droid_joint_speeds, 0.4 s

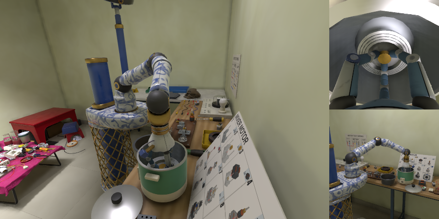R joints 2 64 -56 77 55 67 150, 536 -301 87, 0 1 -100, -83 55 0, 26, tips 0 -20 145, 18 10 146, -18 11 146. Torso joints 559. Base. Camera 787 -667 467, -50 80 -33, 85 52 -5

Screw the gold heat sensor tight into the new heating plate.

[0.02, -0.02, 0.04, -0.02, -0.07, -0.01, -0.26, 0.83, 0.000, -0.024, 0.009, 0.036, 0.018, 0.017, -0.033, 0.017, 0.014, 0.000, 0.000, 0.000, 0.000]
